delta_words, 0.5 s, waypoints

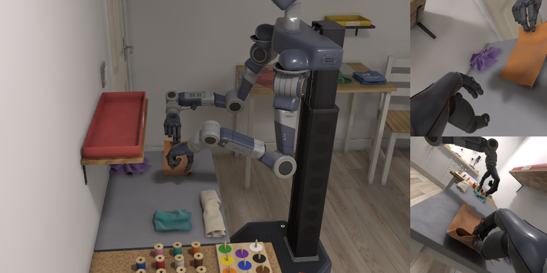R -127 897 1742, 3 90 -43, 6 -43 -90, 0, tips 16 44 122, 23 56 125, 6 55 124, -10 43 56, -22 42 51. L -93 840 1424, -12 99 7, 86 14 -49, 40, tips 15 -20 124, 24 -74 125, 7 -75 125, -10 -40 66, -21 -39 60. Base. Camera 942, 0 44 90, 100 0 0

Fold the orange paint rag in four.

R up 30 near 40 tipaway 8 ccw 1 tipleft 1t501514494i499490496m500492496r500499500l501499501 L away 1 close 1t500500500i500501500m500500500r500500500l500500500 B500500500
